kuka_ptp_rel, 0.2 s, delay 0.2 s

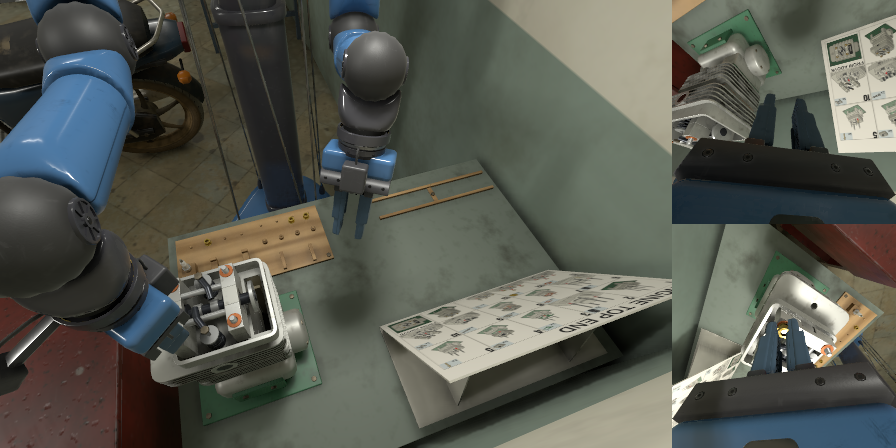R joints -11 44 62 0 -106 -131, 665 -104 306, 0 0 -100, -62 -78 0, 12. L joints -7 5 115 7 -95 -14, 528 137 275, 39 -17 -91, 39 92 0, 23. Torso joints 817. Base. Camera 803 72 714, -54 9 -84, 15 99 1

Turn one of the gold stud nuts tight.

R: PTP_REL {A1 0.00, A2 -0.05, A3 0.11, A4 0.01, A5 -0.01, A6 21.37}
R: GRIP(7.4)
